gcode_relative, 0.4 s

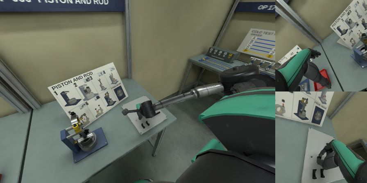R 400 -276 44, 0 0 -100, 91 -41 0, 1, tips 15 36 124, 16 58 126, 6 45 63, -10 42 57, -22 41 52. L 401 270 312, 0 0 -100, -100 0 0, 96, tips 15 12 123, 21 -106 124, 4 -106 125, -13 -107 122, -28 -104 102. Base. Camera 88 -47 582, 63 -42 -65, -54 -84 2

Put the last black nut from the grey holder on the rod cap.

T1 G91 G1 X-0.2 Y14.3 Z36.6 A-0.1 B0.0 C15.8 S0.3
T1 M100 (little) -0.4 0.9 -0.8
